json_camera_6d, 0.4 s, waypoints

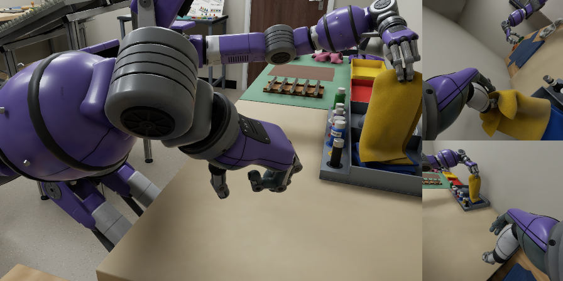R 49 57 448, -1 68 73, 96 -20 20, 51, tips 15 14 124, 24 80 125, 6 80 125, -10 41 66. L 452 -149 807, 17 98 -10, 31 4 95, 0, tips 16 -42 123, 24 -60 124, 5 -55 126, -10 -43 56. Base. Camera 455, 0 -89 -45
{"right": {"position": [0.049, 0.057, 0.448], "rotation": [-0.277, -0.707, 0.650, 0.961, -0.195, 0.197], "gripper": 0.051, "thumb": [0.015, 0.014, 0.124], "index": [0.024, 0.080, 0.125], "middle": [0.006, 0.080, 0.125], "ring": [-0.010, 0.041, 0.066]}, "left": {"position": [0.452, -0.149, 0.807], "rotation": [-0.934, 0.192, 0.300, 0.313, 0.042, 0.949], "gripper": 0.000, "thumb": [0.016, -0.042, 0.123], "index": [0.024, -0.060, 0.124], "middle": [0.005, -0.055, 0.126], "ring": [-0.010, -0.043, 0.056]}, "base": [0.000, 0.000, 0.000]}

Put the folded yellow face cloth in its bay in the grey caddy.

{"right": {"position": [0.048, 0.057, 0.449], "rotation": [-0.277, -0.707, 0.650, 0.961, -0.195, 0.197], "gripper": 0.051, "thumb": [0.015, 0.014, 0.124], "index": [0.024, 0.080, 0.125], "middle": [0.006, 0.080, 0.125], "ring": [-0.010, 0.040, 0.066]}, "left": {"position": [0.466, -0.079, 0.930], "rotation": [-0.942, 0.227, 0.248, 0.190, -0.248, 0.950], "gripper": 0.001, "thumb": [0.018, -0.065, 0.112], "index": [0.022, -0.049, 0.120], "middle": [0.006, -0.042, 0.118], "ring": [-0.010, -0.042, 0.056]}, "base": [0.000, 0.000, 0.000]}
